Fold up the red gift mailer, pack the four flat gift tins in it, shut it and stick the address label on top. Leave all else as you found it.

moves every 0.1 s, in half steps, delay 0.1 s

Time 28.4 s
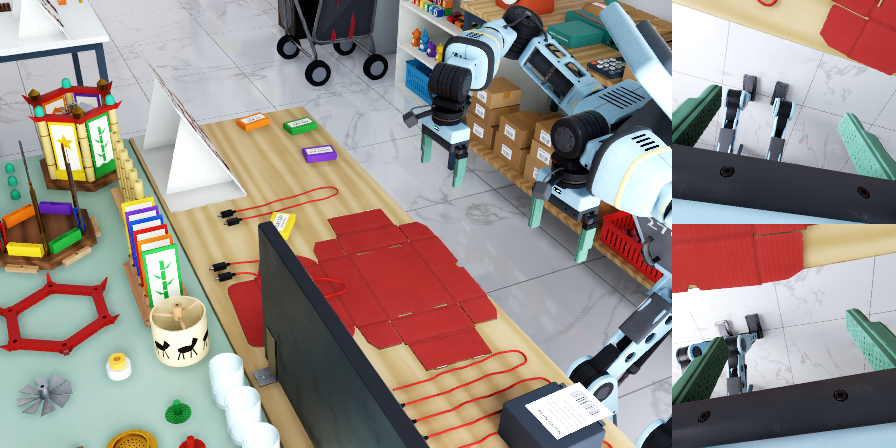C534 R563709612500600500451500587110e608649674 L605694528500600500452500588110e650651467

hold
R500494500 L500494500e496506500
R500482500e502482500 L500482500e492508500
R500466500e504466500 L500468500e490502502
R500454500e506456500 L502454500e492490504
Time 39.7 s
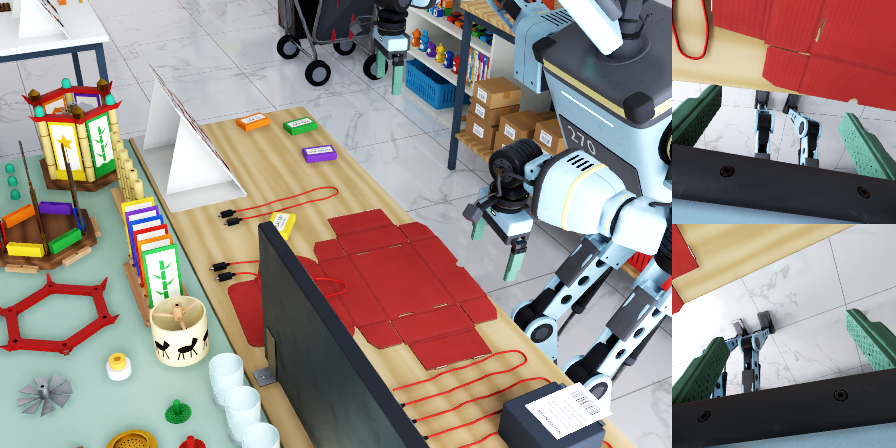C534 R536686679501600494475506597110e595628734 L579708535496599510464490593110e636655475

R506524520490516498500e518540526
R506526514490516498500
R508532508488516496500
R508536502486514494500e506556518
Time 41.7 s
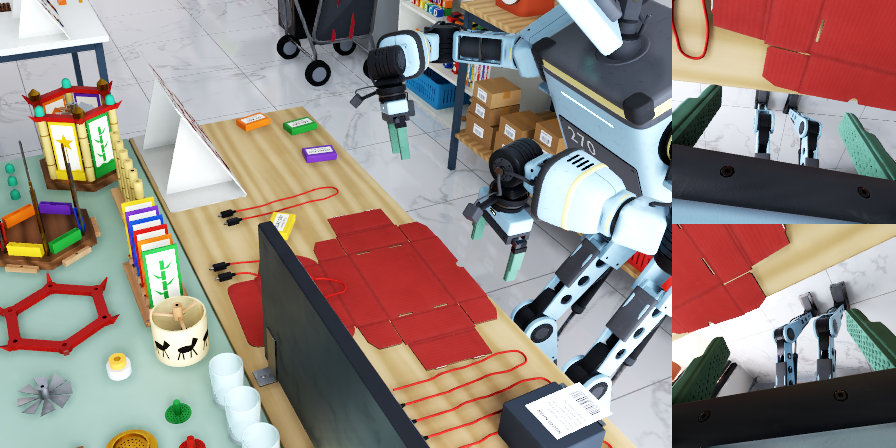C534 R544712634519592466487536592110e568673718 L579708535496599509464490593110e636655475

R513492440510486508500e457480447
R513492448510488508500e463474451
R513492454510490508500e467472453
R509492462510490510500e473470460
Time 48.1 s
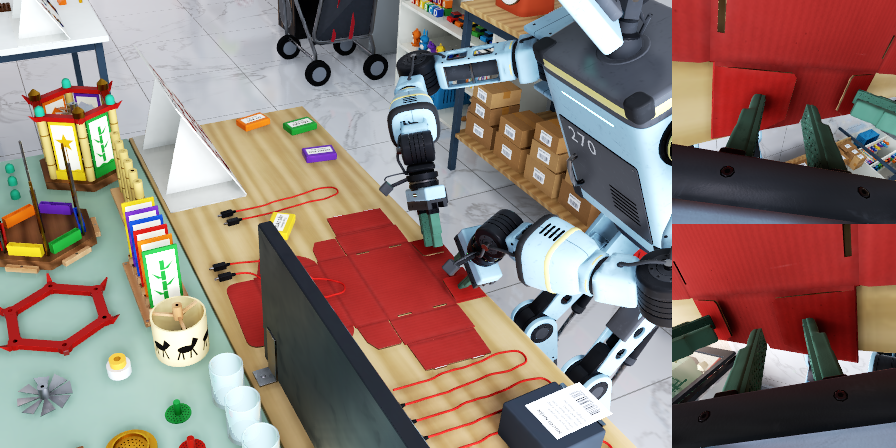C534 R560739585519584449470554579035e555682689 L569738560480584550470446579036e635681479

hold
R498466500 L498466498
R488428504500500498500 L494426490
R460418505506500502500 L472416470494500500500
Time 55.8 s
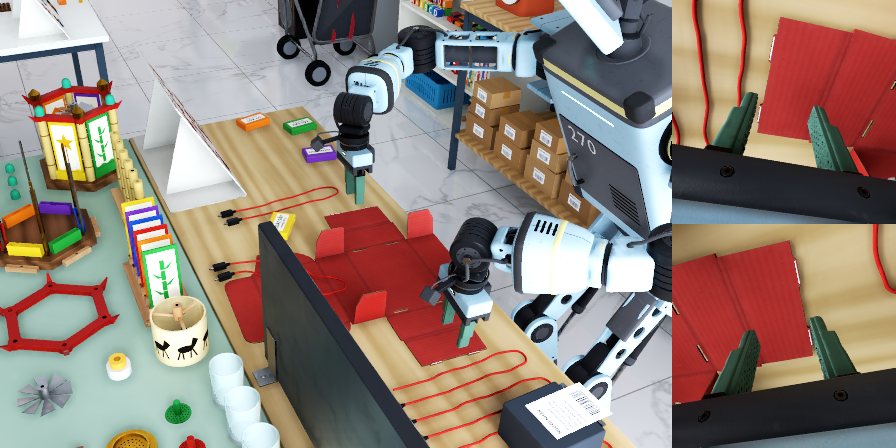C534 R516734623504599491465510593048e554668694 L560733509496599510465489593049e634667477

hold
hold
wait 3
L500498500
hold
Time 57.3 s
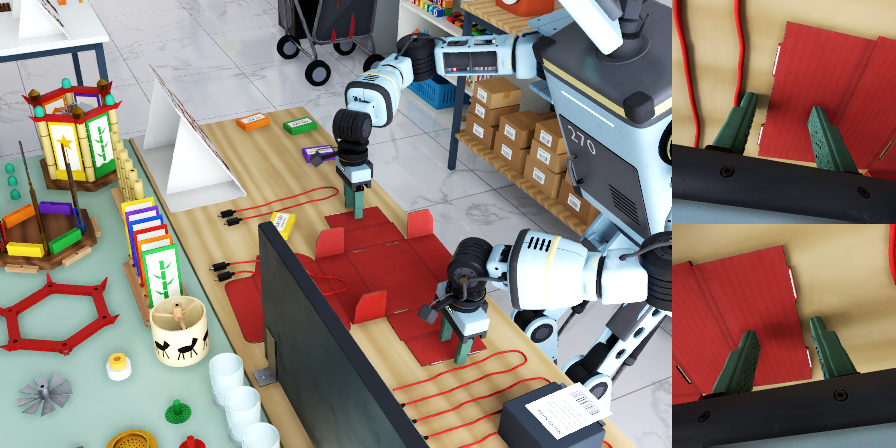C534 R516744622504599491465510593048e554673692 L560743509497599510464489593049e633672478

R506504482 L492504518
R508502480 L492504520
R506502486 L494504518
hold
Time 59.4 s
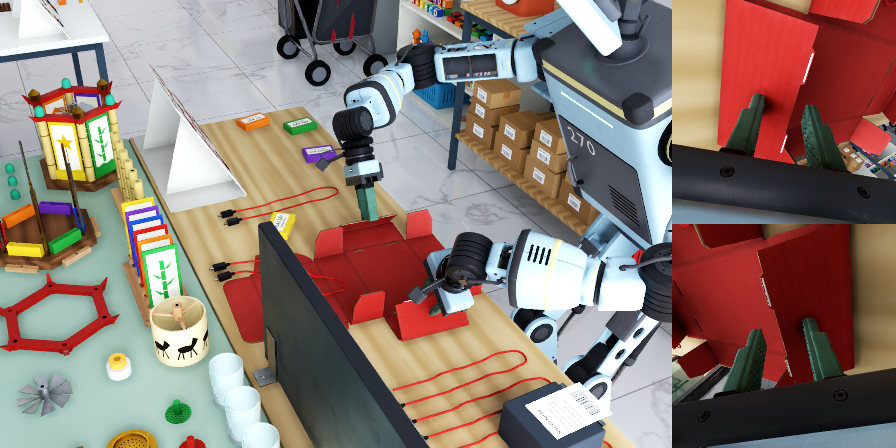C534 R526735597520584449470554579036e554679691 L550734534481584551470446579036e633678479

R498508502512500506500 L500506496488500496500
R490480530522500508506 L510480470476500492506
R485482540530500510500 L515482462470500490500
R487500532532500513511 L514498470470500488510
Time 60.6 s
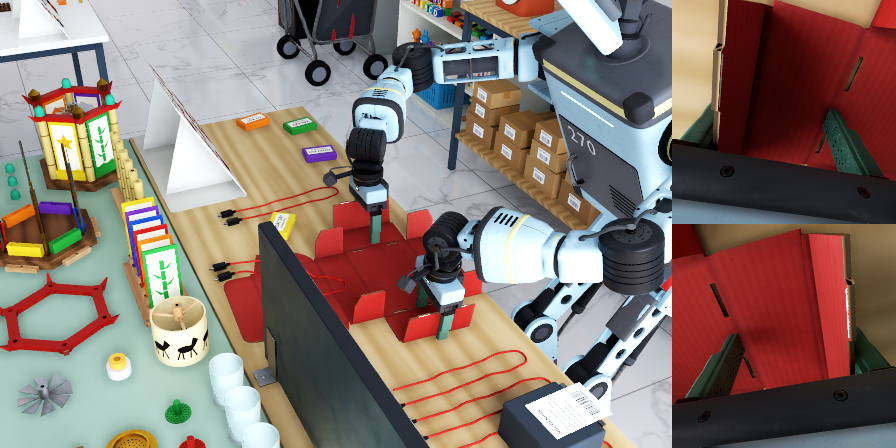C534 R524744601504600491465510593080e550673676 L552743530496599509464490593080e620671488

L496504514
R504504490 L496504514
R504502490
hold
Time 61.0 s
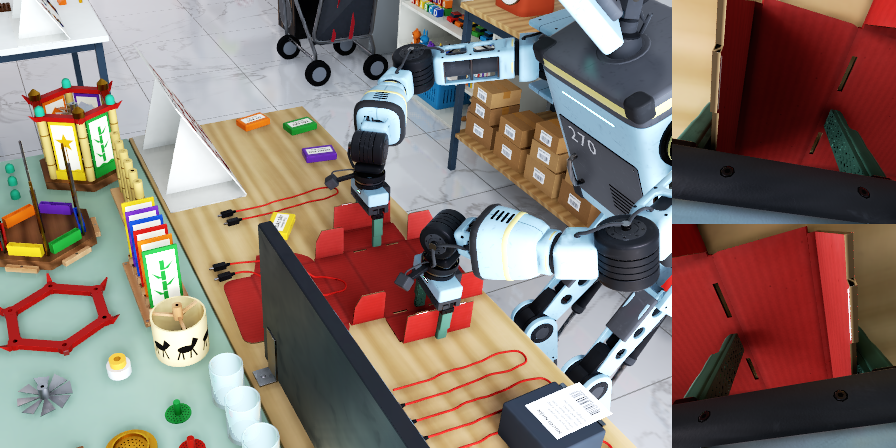C534 R524744600503600493465508593082e550673675 L551743530497600507464492593082e619671489

R504500488496500498507 L496500514506502502506
R508484482 L494488518
R516468474494500498511 L496474524506500502509
R528464470 L506466522
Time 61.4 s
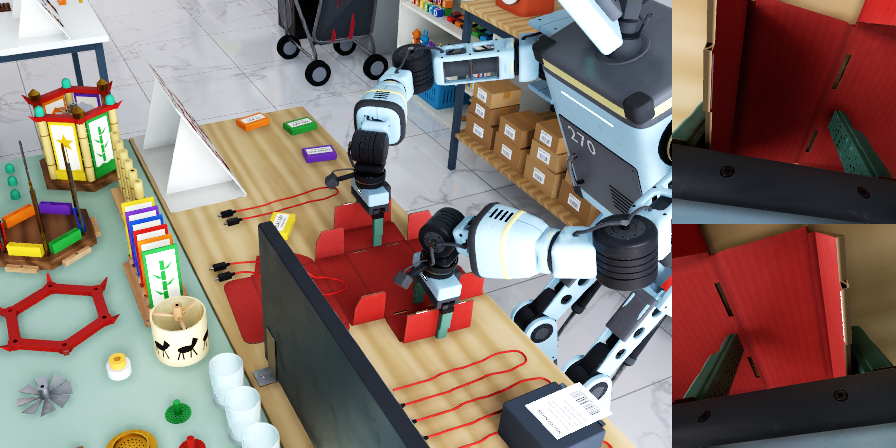C534 R525741599503600493465508594083e550672675 L551740531497600507464492593095e619670489

R541474467 L518470520
R547482467496498498500 L528478514
R551486465 L532484513506500502503
R555488463 L536486513
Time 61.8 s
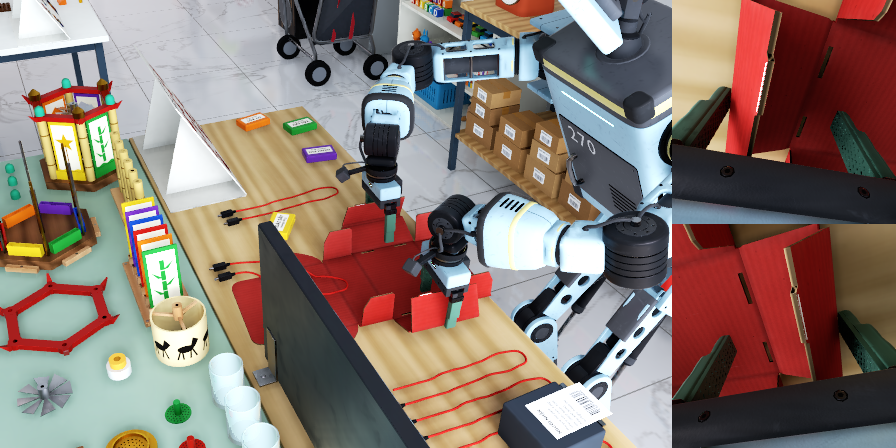C534 R532736595502600493465507593096e549670673 L557735532497600507464492593100e622668485

R553490465e498494488 L536486511
R548488473494500498503 L536486505e524486478
R542486477496500498512 L532484505504500500507e520486482
R530482474 L516480514
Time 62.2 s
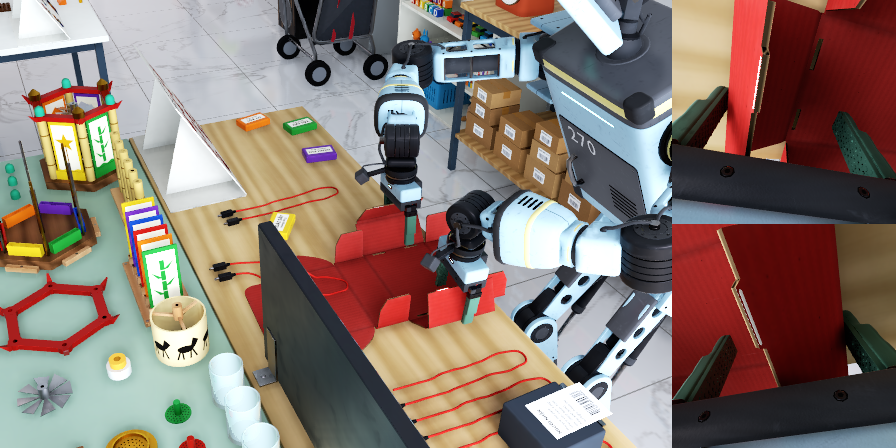C534 R543734589503600491464510593106e549669670 L564733533496600509464490593106e627666481

R518478470498500500503 L500476524502500500504
R513478468 L490476530
R513480468 L487478532
R513484468 L485484534
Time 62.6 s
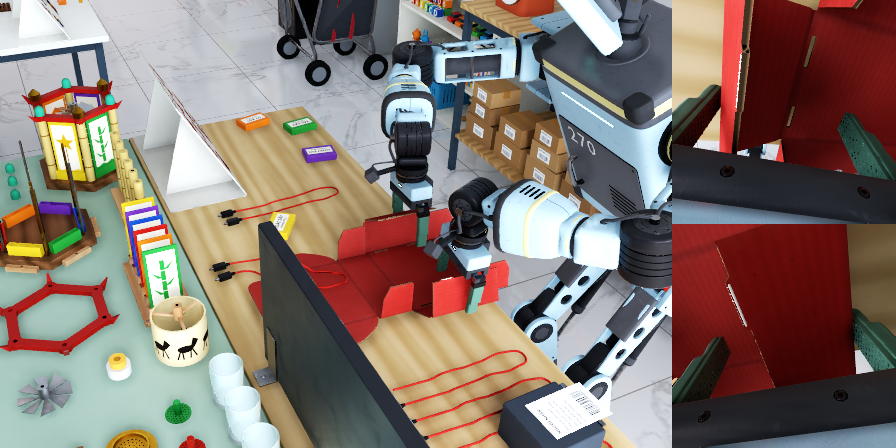C534 R546729583503599490464510593109e548667665 L563728539496599509464490593110e624664483

R510490474 L490492528
R496494510 L504494490
R481492548500500500493 L519490450500500500492
R479476560502502500500e499480554 L523474440
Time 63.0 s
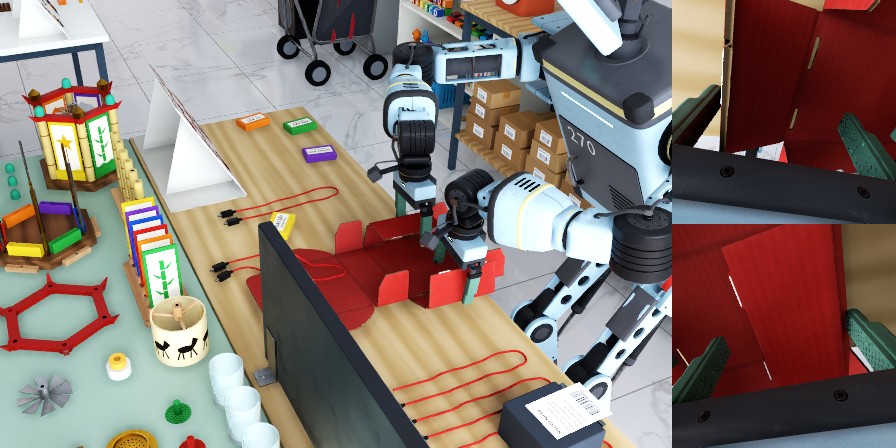C534 R545727585503599490464510593106e548666667 L564726537496599510464490593109e625663482

R483456548504500500484e499468538 L519456454498500500481
R488438530504500500500e500462522 L512438470496500498500e518462488
R494432516504500500500 L506434484496500498500e504458498
R498454506504500502500 L502456494496500498500
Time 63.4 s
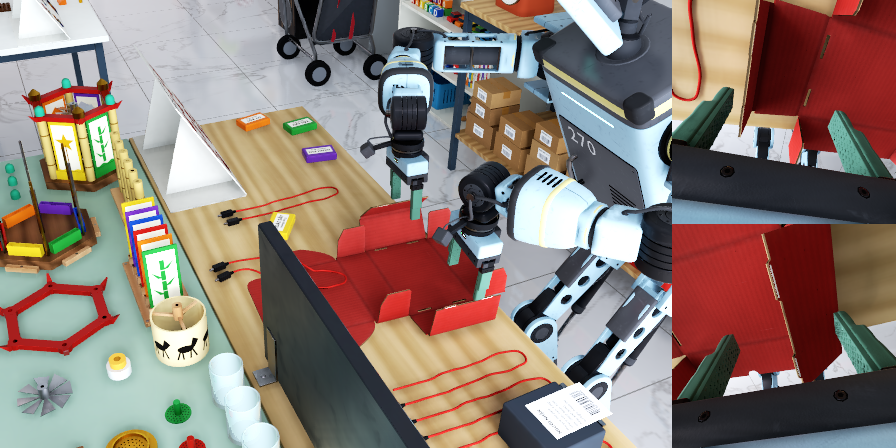C534 R542715592503600493465508593090e548659673 L566714530497600507464492593090e630656479

L502486498
R500500500
hold
hold
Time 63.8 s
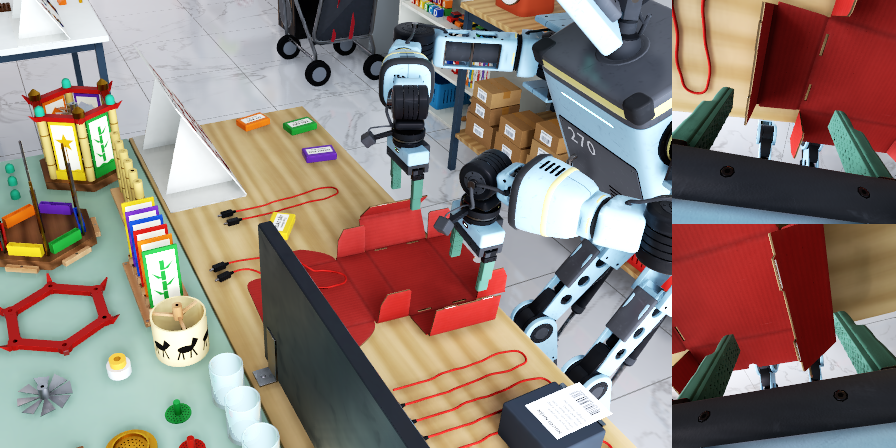C534 R543713592502600494465506593090e548658672 L567712529498600506464493593090e630655479

hold
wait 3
R486496492498486500494 L494502512500516500500
R470494484498472502488 L488502524500532502500
R466494481498468504500 L486502528498538502500
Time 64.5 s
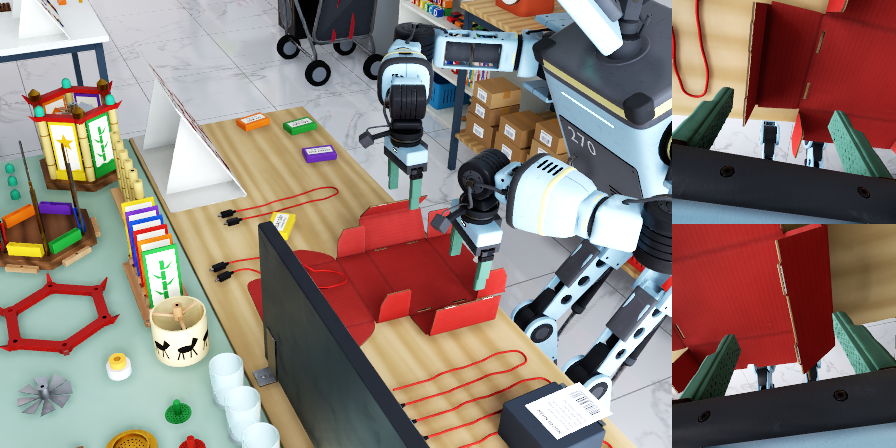C534 R539712590502600493455507589077e548658671 L566712532498600507475493597090e628656480

R466494479498468504494 L486502528498538500504
R466492479496468504500 L486502528498538500500
R466492479496466504494 L486502528498538502507
R466494481498468504500 L486502528498536502500
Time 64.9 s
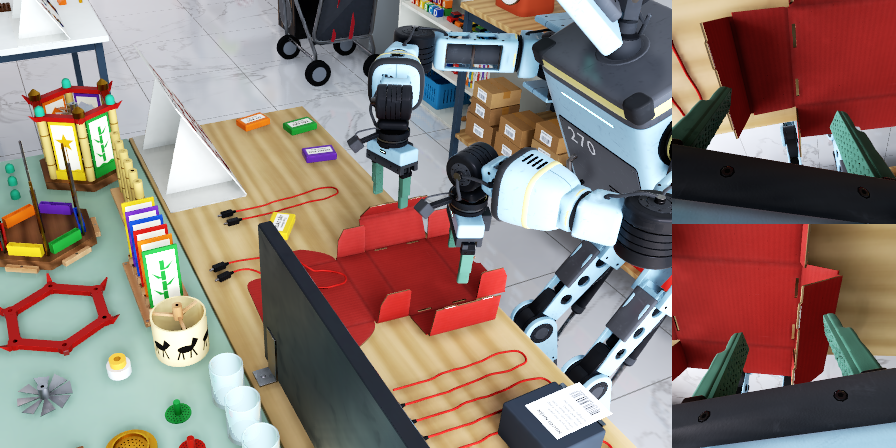C534 R532711586501600491435507575065e548658666 L562712538499600505504495600100e622656485

R468494480498468504494 L486502528498536500497
R468496480498468504500 L486504528498536500500e478496522
R466496479498468504494 L488504528498538502500
R468500480496468504500 L488504526498538502503
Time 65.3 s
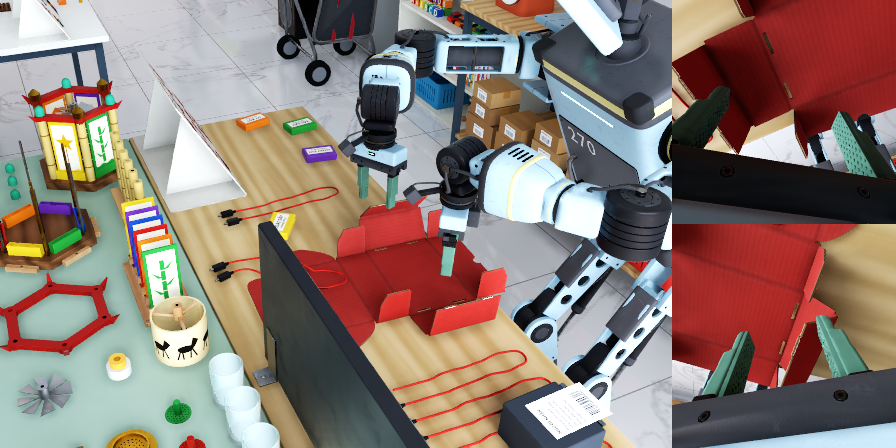C534 R525710581501600490418506557053e548658660 L559713544500600504532496595097e617656490

R472504478496466504495 L488508526498536500500
R472510478498468504500e503500468 L488512526498536500500
R472514474498468504494e505500464 L488516524500538502500
R476522472496468504500 L490520522500538502500
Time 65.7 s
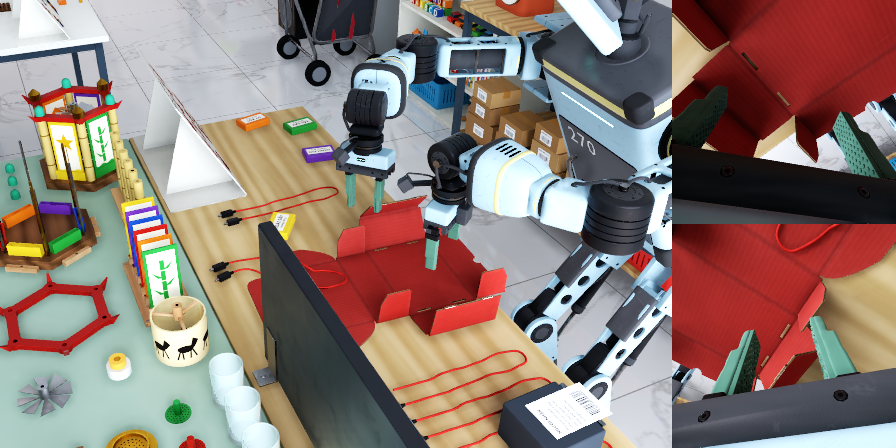C534 R519712576501599488407505535043e549658654 L557716550501600503557497582100e613658494

R480532472498468504495 L490524520498536502500
R480538470498466506500 L492530518498536500500
R482542470496466504495 L492534516498536500500
R485546468496468504500 L494540516498538502500
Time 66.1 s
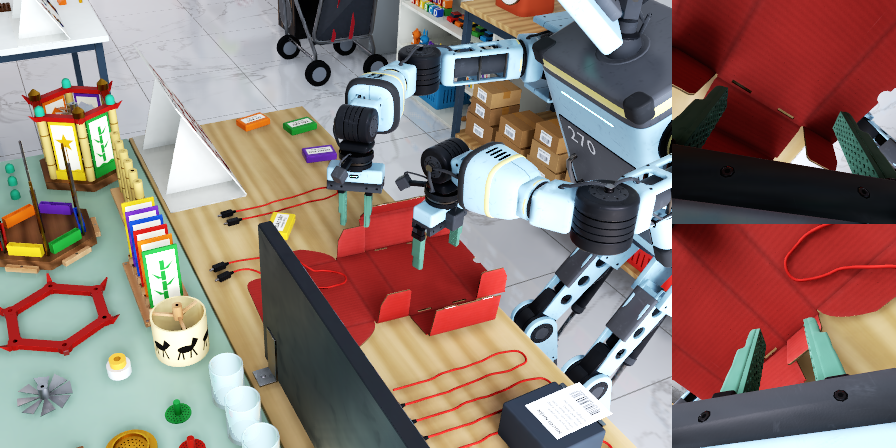C534 R514720570502599486401503510033e551663645 L555722554501600502578498563100e610661498

R485546468498468504495 L496544514498538502500e490514516
R485548468498468506500 L496544514498538502500
R486544470498470504500 L494540512498534500500
R492528482498482502500 L496526508498520500500
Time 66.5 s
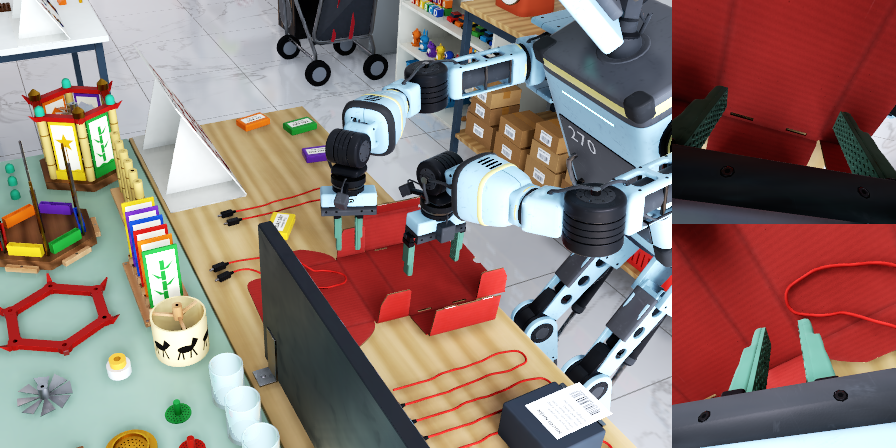C534 R511730563503599485401501487028e555668634 L554731557501600500592499539100e607665502

R498508492498494502500
L502500500
hold
R498504500 L500504500
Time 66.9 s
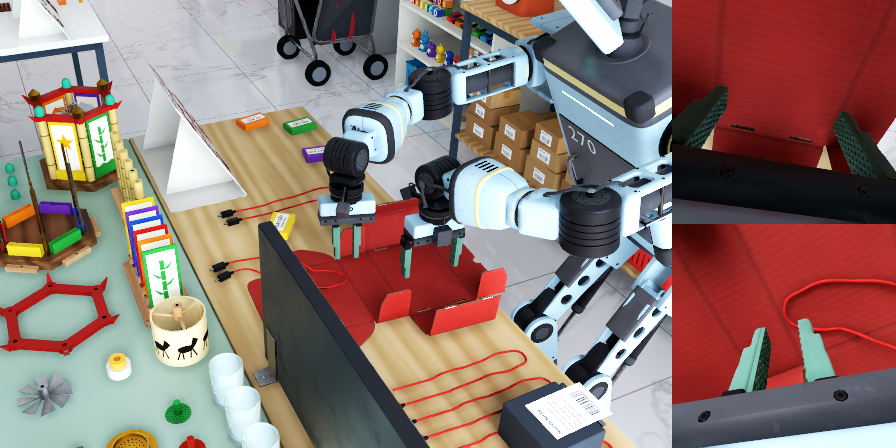C534 R511731562502599484401500484028e556669633 L554732557500600500593500537100e607666502

R498524502 L500522500
R498544504 L500542500
R498550504 L500544500
R498544502 L500534500
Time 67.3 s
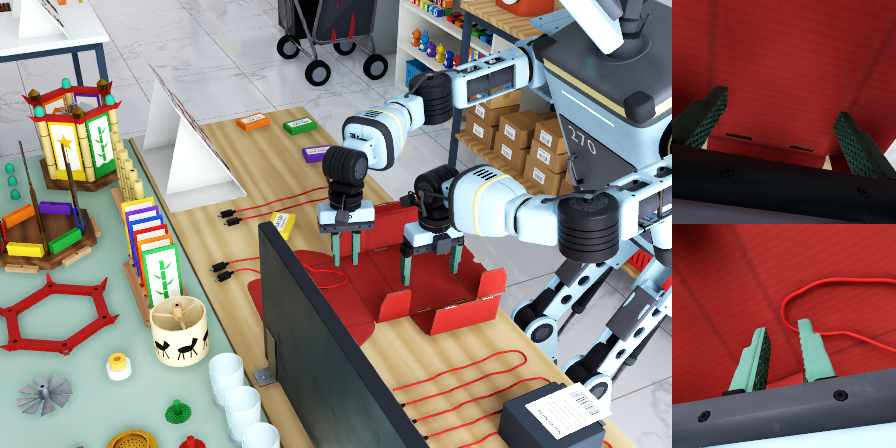C534 R511738563502599485401500484028e557673631 L554739557500600500593500537100e607670503

R500534500 L500528500
R500526500 L500524500
R500514500 L500514500
R500506500
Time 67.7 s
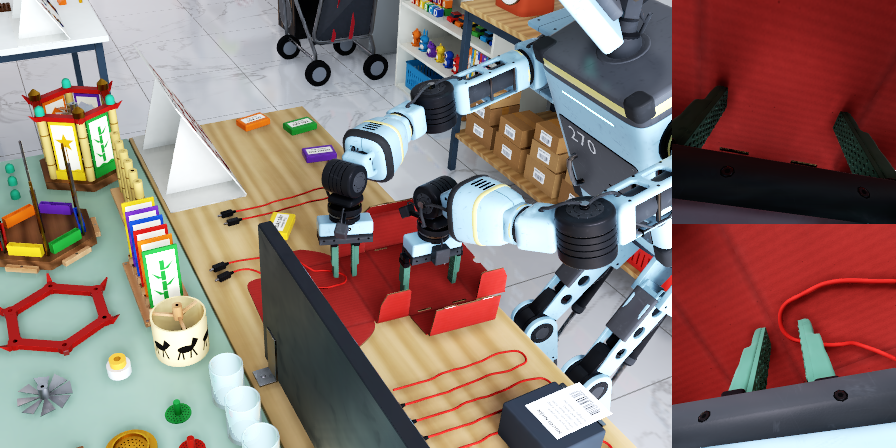C534 R511744563502599484401500484028e558676630 L553743557500600500593500537100e607672504

hold
R498500500500500500472
hold
hold
hold
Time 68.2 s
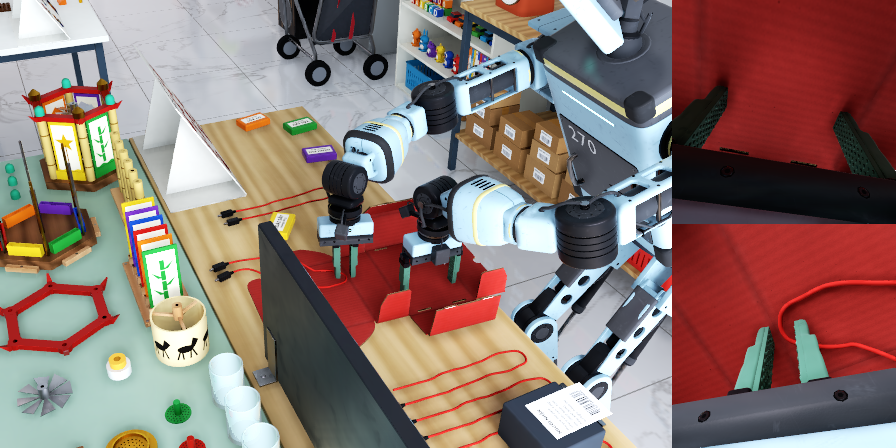C534 R511744563502599484401500484007e558676630 L553743557500600500593500537100e607672504

hold
hold
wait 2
R496478500
R492456502500498500500 L502506498
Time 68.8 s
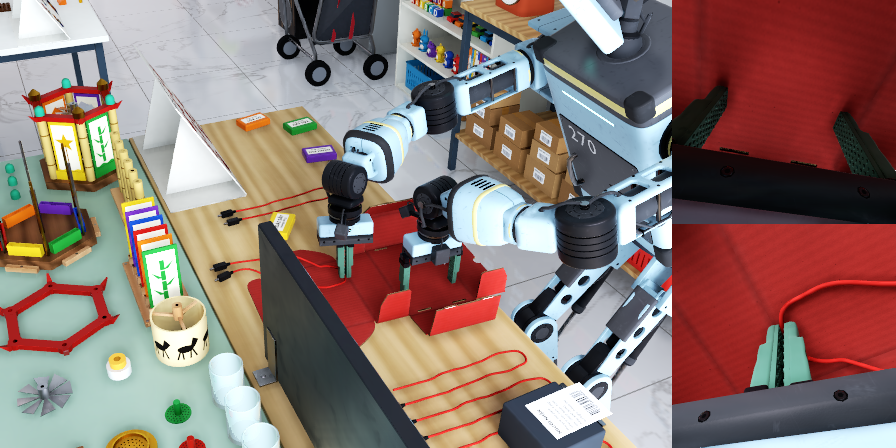C534 R510742563502599484401500484003e558675630 L553743557500600500593500537100e607672504

R486448516500494500500 L512506492
R482456530500492500500 L522506484
R481468542500488500500e477478542 L530506478500498500500
R481478548500486498500 L530506478e518494470
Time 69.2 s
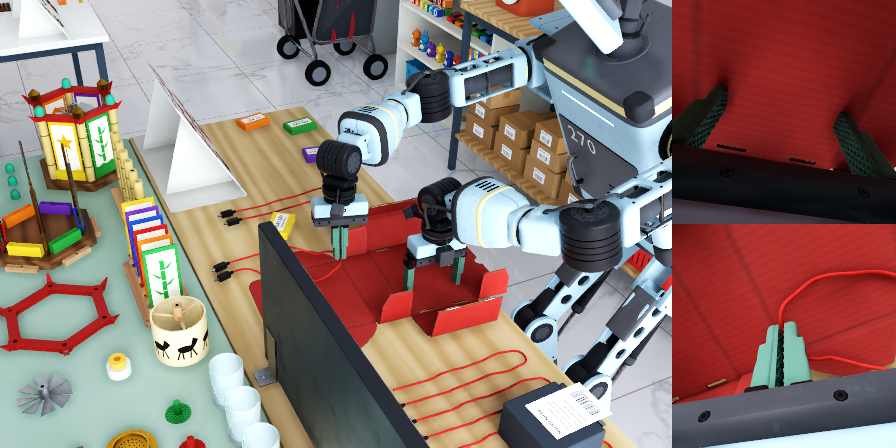C534 R507733569503599484402499478003e554670636 L557743555500600500593500537100e610672500

R481488554500486498500 L530506478500498500500
R481494556500484500500 L528506478500498500500
R485508558500482500500 L518506484
R491516560500482500500
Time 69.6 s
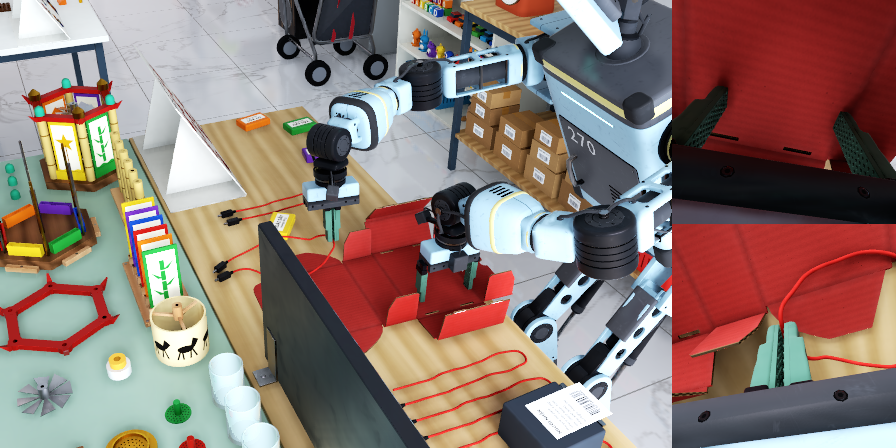C534 R503732581505599485406500466003e551670647 L562743551500600501592500539100e613671495

R493522560502484500500
R495524560502484500500 L502506498
R499532556500484500500
R501536552500486500500e499512546
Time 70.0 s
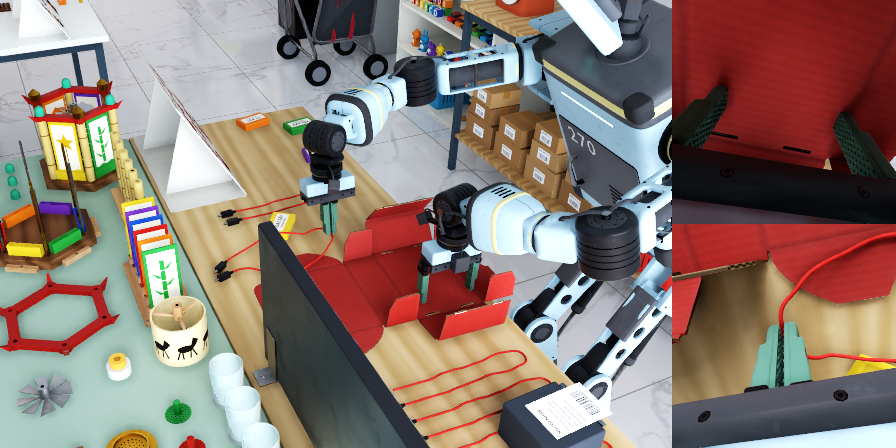C534 R502737594506599486411499455003e549673659 L562743551500600501592500539100e613671495

R501538536e502510528
R502534520500496500500
R502522508
R500506502
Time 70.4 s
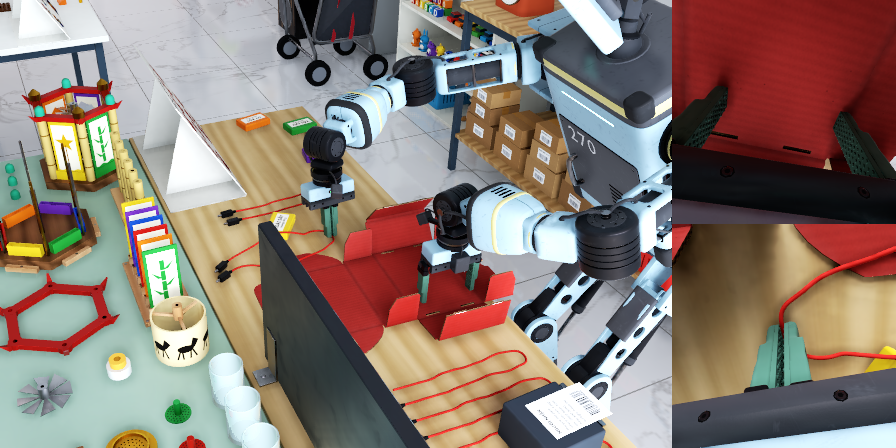C534 R503744599507599486413499451003e550675663 L562743551500600501592500539100e613671495

hold
hold
hold
hold
R506500508500498500500 L506506492
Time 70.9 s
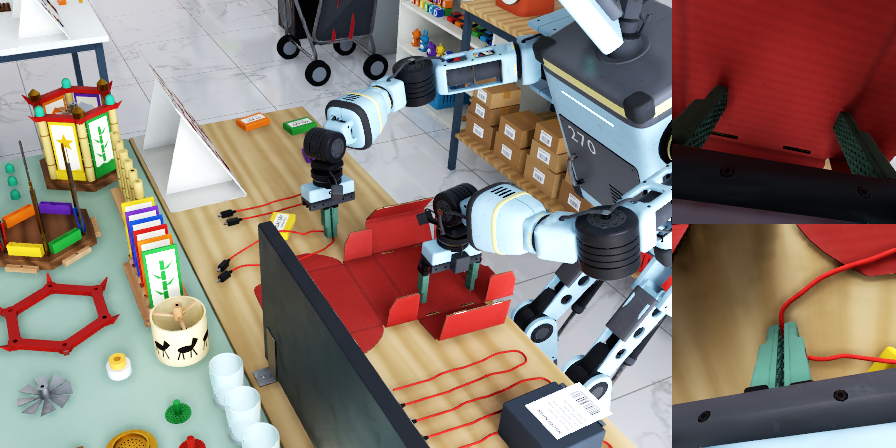C534 R503744599507599486413499451003e550675663 L562743551500600501592500539100e613671495

R512500518500496500500 L512506484
R512500524500494500500 L514506478
R512498522 L512506478
R508498512500498498500 L508506486
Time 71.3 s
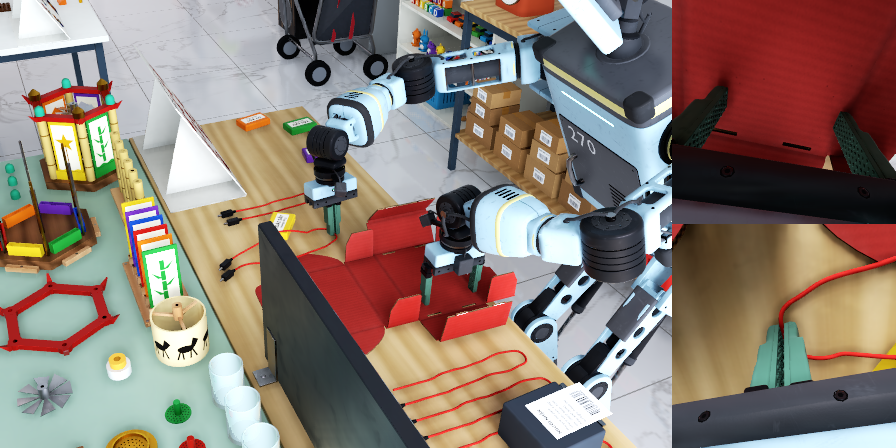C534 R505744603507599486414499448003e550675670 L564743548500600501592500539100e616671492

hold
hold
hold
hold
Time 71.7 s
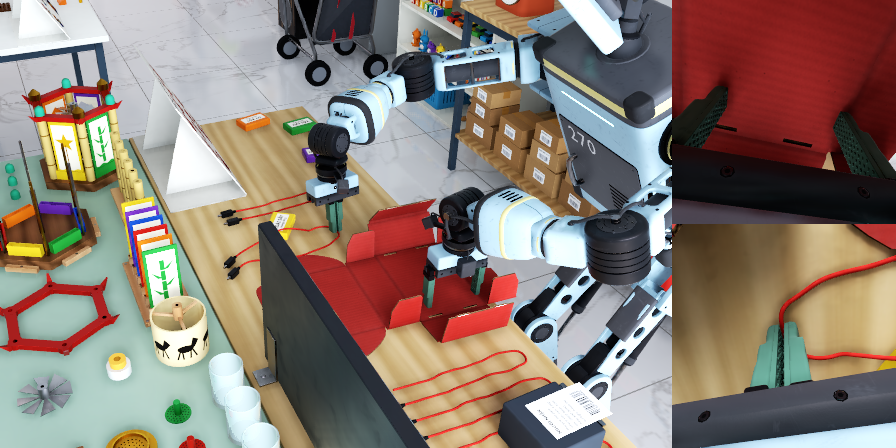C534 R505744604508599486415500448003e550675670 L565743547500600501592500539100e616671492

hold
hold
R500500500500500500517
hold
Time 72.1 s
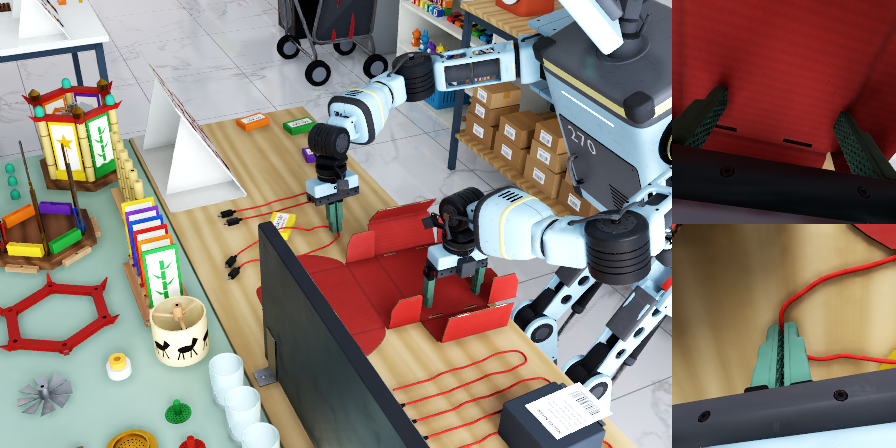C534 R505744604508599486415500448005e550675670 L565743547500600501592500539100e616671492

hold
hold
R500476498500500500507 L502482496
R500434498 L502438496
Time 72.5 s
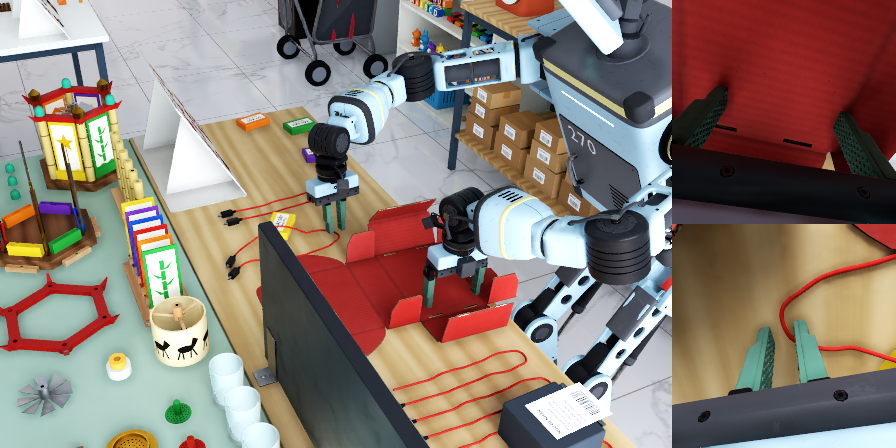C534 R505742604508599487415500448027e550675670 L565742547500600500592499539100e617670491

R510404492500500500510 L514402500
R528400484498502500500e496450518 L540402503e518444476
R546412473496506498512e498456518 L566424503500502500492
R559424463494508496500e500468514 L588446503
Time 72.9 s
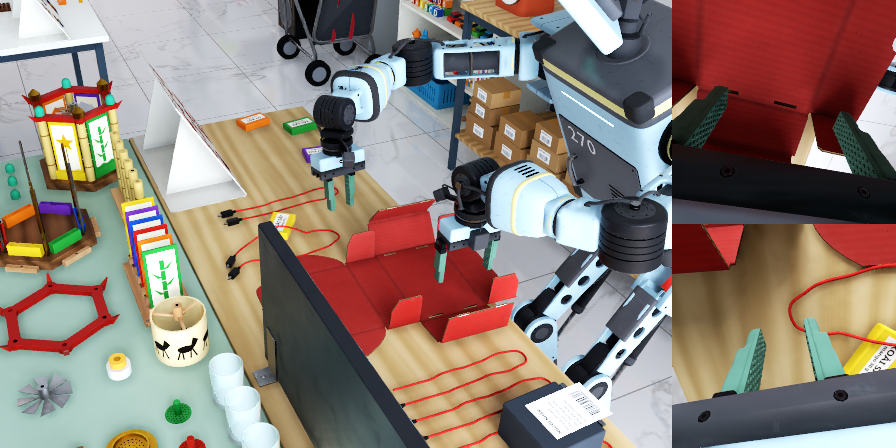C534 R511721601508599485413499450049e549665674 L573723547499600500592500538092e621659486

R569436455492510496514e500478510 L590476501500502498500
R577446449492510496500e498482498 L580508501500502498500
R579462441492510494515e498490488 L554522503500502498500
R581484435492508494500e498498480 L524514502
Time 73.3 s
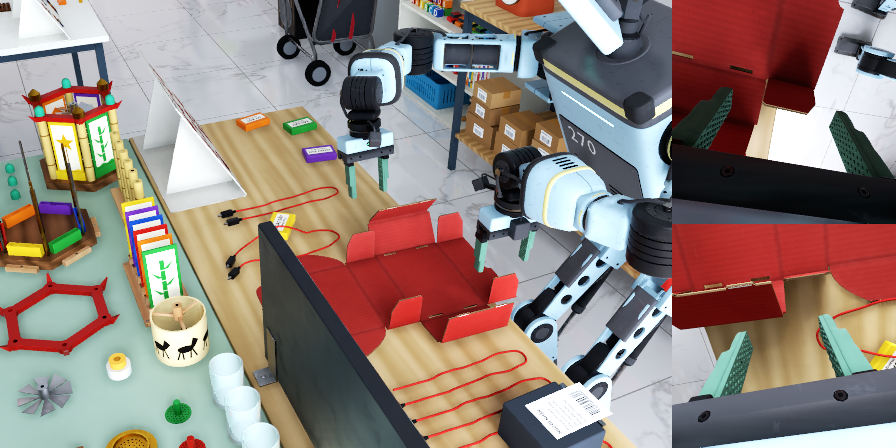C534 R527710590509597478410499457077e549661674 L589722547500600500593500537092e628659480

R581500431492508496515e498504474 L504506500
R579508431494508496500
R577518429494508496508
R569532425494506498500
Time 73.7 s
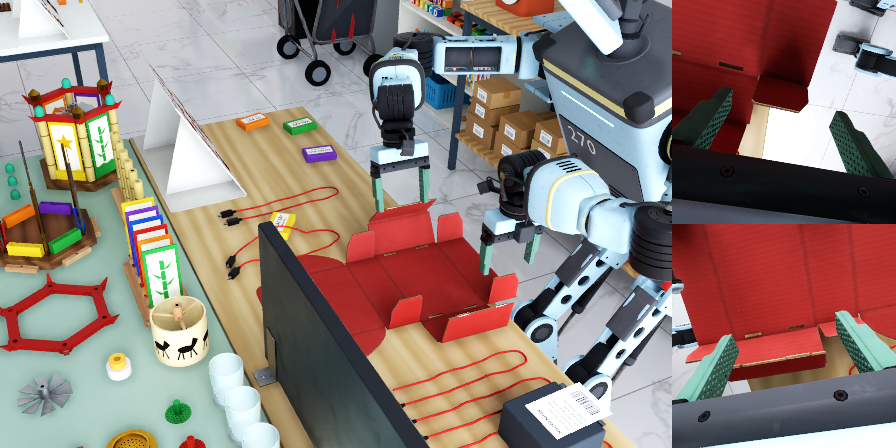C534 R544711575511596473407500462099e548663666 L590723547500600500593500537092e628659480

R553548425
R539562427e507526432 L500500500
R531570428
R529570428
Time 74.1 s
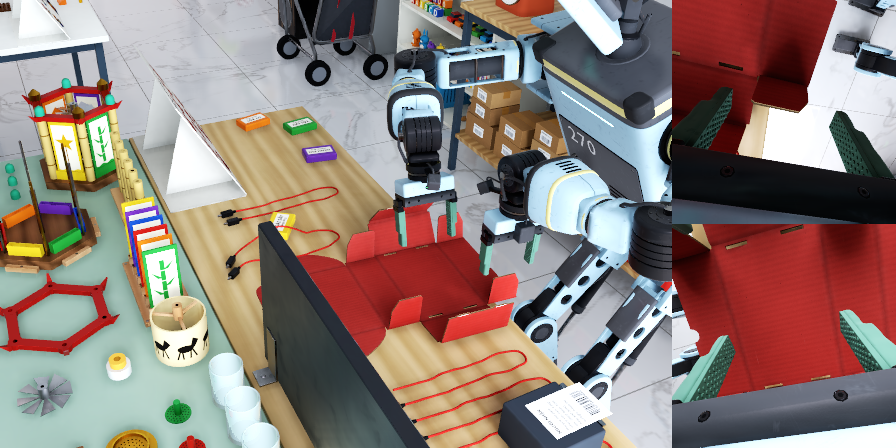C534 R554723559511595472407500463099e550669652 L590723547500600500593500537092e628659480

R523556444
R510528474498502500500
hold
R498498502
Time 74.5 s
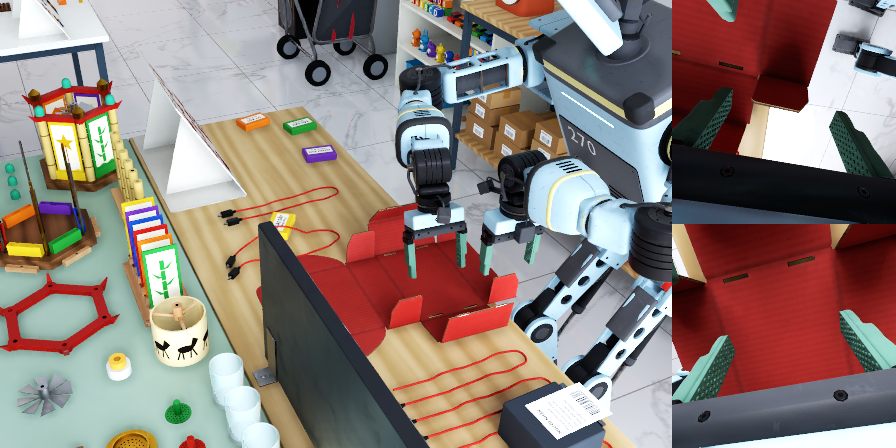C534 R557731551511595471407500464099e552673645 L590723547500600500593500537092e628659480

hold
R498516500 L500510498
R498544500 L500526498
R500560500 L500536500
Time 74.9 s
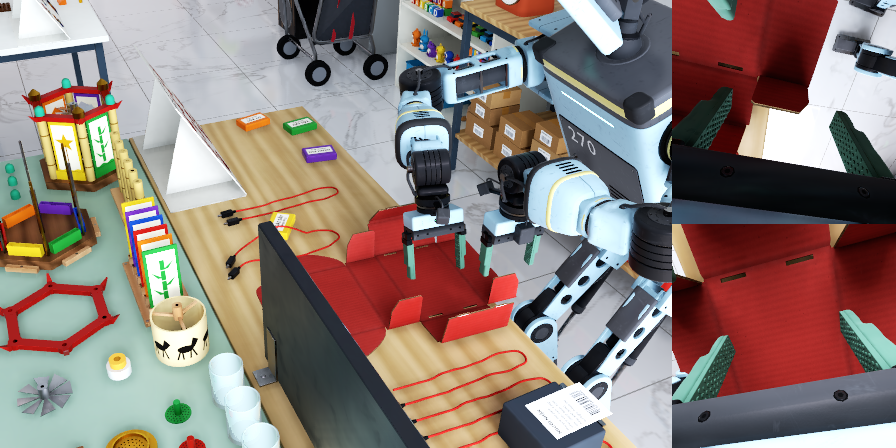C534 R557735551511595471407500464099e552676645 L590725547501600500593499537092e628661480

R500554500e506522494 L500536500
R500544500 L502538498
R500536500 L502538498
R502530500 L500530498
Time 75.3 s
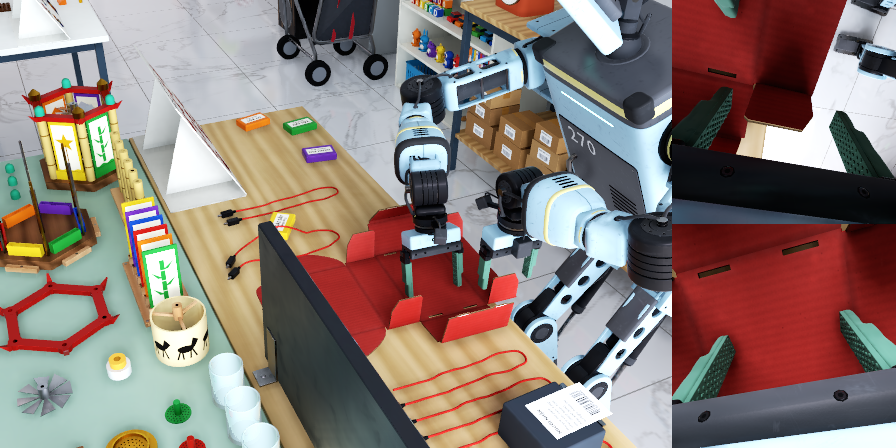C534 R557744551511595471407500464099e554680644 L590733547500600500593500537092e628665480

L498514498
hold
hold
hold
hold
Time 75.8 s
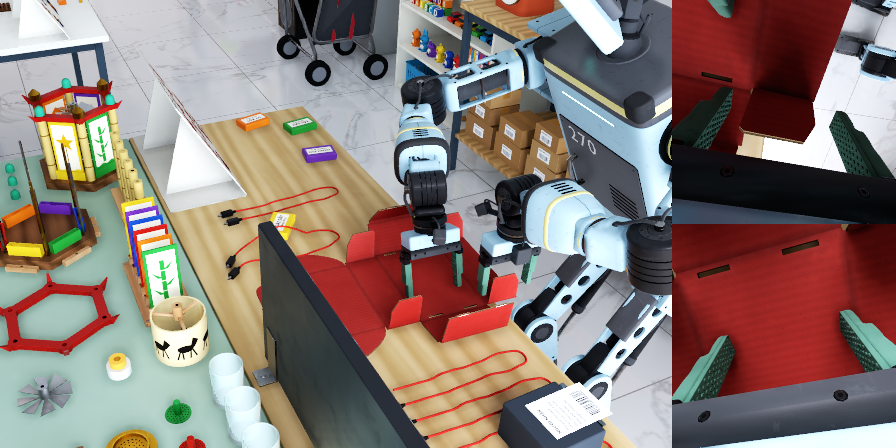C534 R557744551511595470407500464099e554680644 L590735547500600500593500537092e628666481

hold
L498500496
hold
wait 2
L482494492
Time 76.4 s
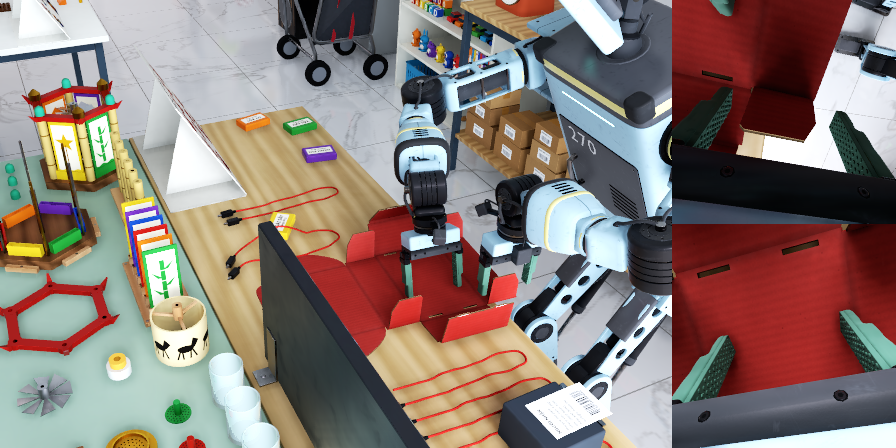C534 R557744551511595470407500464099e554680644 L590735547500600500593500537092e628666480

L466486485500500500497
L460478483
L464472485
L460470483
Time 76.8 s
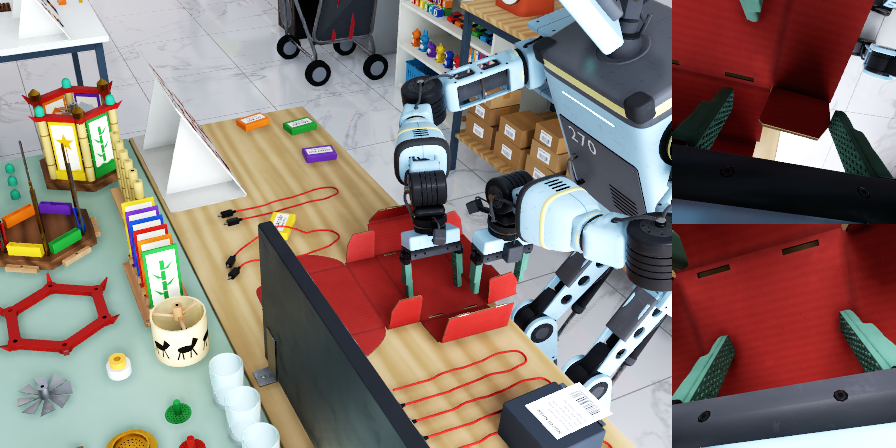C534 R557744551511595470407500464099e554680644 L584730544501600500593499536091e627664481

L454476479500500502489e492480506
L450484477
L448492477498500504493
L450504477
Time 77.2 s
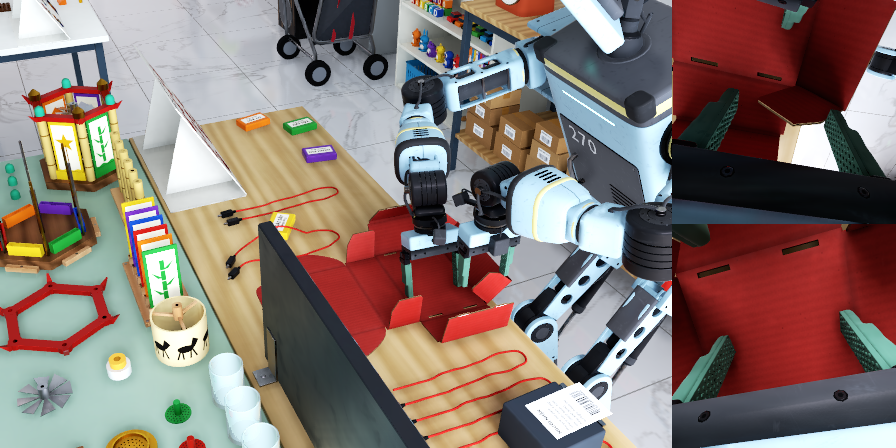C534 R557744551511595470407500464099e554680644 L576725541502600501593498536076e625661482

L450514477498500504494
L452524477
L458528481
L474524488
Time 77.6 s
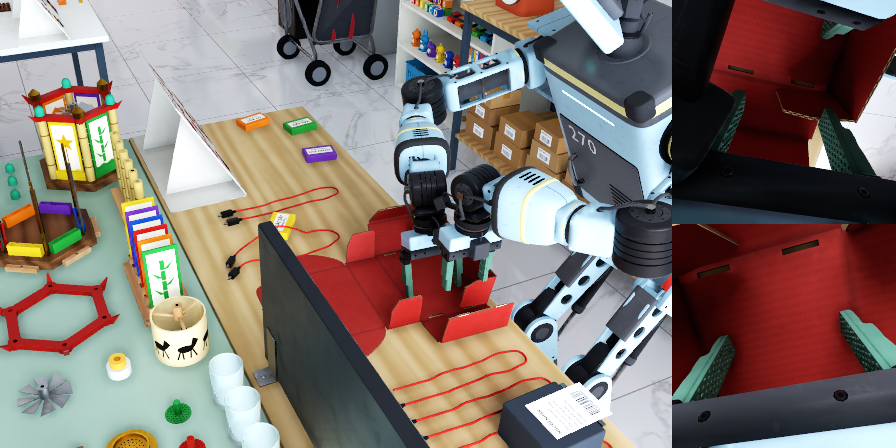C534 R557744551511595470407500464099e554680644 L566727537501600500593499536070e622662485

hold
hold
hold
R508490504502500502477
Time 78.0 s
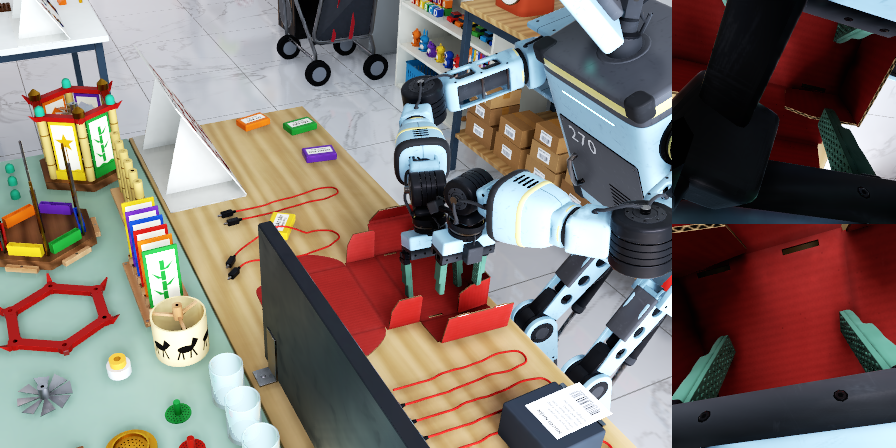C534 R557744551511595470407500464099e554680644 L565727537501600500593499536069e622662485

R514454506502500502460
R516418504498500502461
R524414510500500500461e488452514
R548434527e488458524
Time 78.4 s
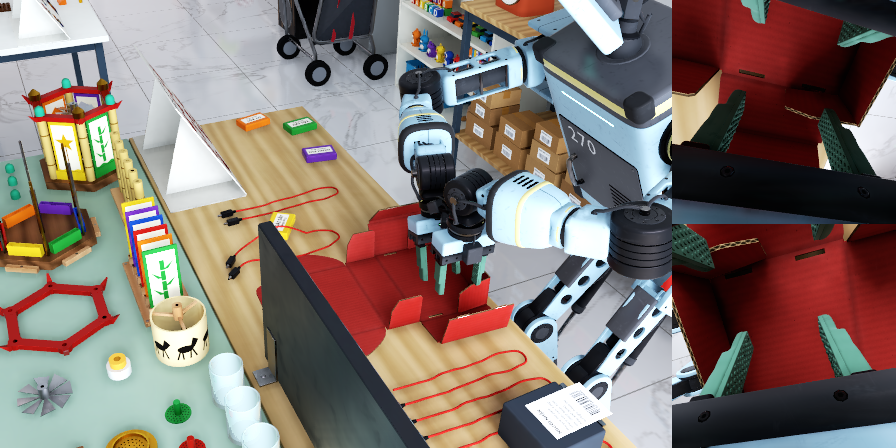C534 R561730553511595471407500464048e552673646 L565727537501600501593499536070e622662485

R569460539500500500482
R565496541
R548524531
R526552516
